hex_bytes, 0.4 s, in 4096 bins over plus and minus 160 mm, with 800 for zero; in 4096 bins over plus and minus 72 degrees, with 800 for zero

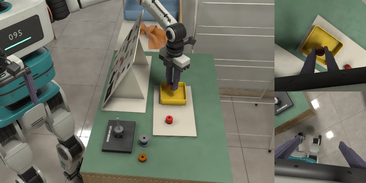R -377 614 612, 0 100 0, -66 0 -75, 128. L 131 821 968, 0 100 0, 64 1 -77, 27. Base. Camera 892, -2 66 75, 100 2 0

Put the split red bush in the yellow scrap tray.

8008008008008008000008017FB9D27F98007FFA8E800800800
